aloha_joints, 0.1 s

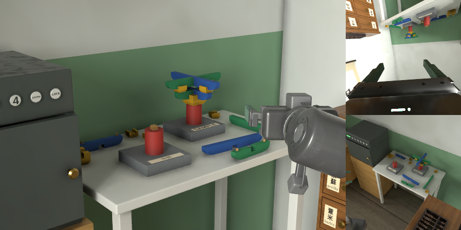R joints -46 42 115 -70 92 -21, 453 72 1068, 44 -89 -10, 90 44 2, 110. Torso joints 483. Base. Camera 269 909 1310, 41 -87 -28, -90 -43 -1
[-0.795, 0.727, 2.012, -1.220, 1.605, -0.363, 1.00, 0.483, 0.000, 0.000, 0.000]

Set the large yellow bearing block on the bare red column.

[-0.794, 0.727, 2.012, -1.220, 1.605, -0.363, 1.00, 0.483, 0.045, -0.017, 0.000]
